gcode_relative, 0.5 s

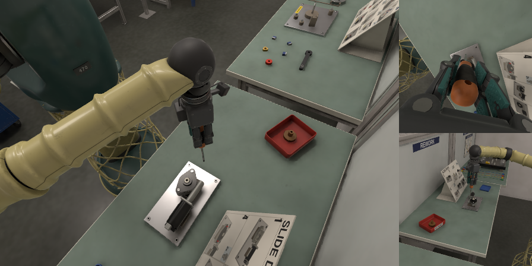R 704 78 253, 0 -1 -100, 87 -48 1, 30. Camera 960 -134 746, -44 36 -83, 71 70 -8

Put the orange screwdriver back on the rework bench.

G91 G1 X4.9 Y72.0 Z-22.3 A-0.1 B0.1 C56.3 S21.0
